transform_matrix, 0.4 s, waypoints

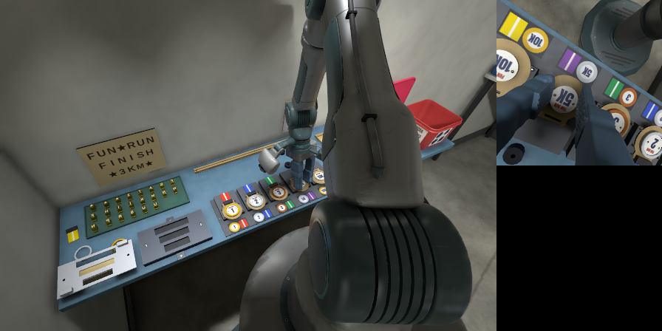R 335 -323 39, -27 13 -95, 5 99 12, 33. Base. Camera 34 182 733, 51 -46 -73, -67 -74 0
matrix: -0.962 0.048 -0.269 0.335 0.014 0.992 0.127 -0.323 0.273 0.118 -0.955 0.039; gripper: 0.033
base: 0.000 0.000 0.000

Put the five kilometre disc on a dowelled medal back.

matrix: -0.962 0.065 -0.263 0.335 0.032 0.991 0.129 -0.321 0.269 0.115 -0.956 0.036; gripper: 0.027
